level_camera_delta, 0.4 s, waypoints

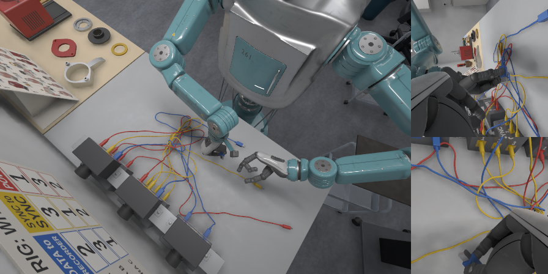R 87 711 216, 54 84 0, -84 54 -10, 1, tips 15 35 124, 16 58 125, 7 45 62. L 154 641 123, -69 61 -39, 56 12 -82, 15, tips 15 -25 125, 15 -67 125, 6 -44 74. Base. Camera 809, 4 93 37, 100 -4 0

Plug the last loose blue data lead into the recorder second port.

R489496496504522491499t506537480i508464478m500500500 L483507524513491514499t500500500i500500500m500500500 B500500500
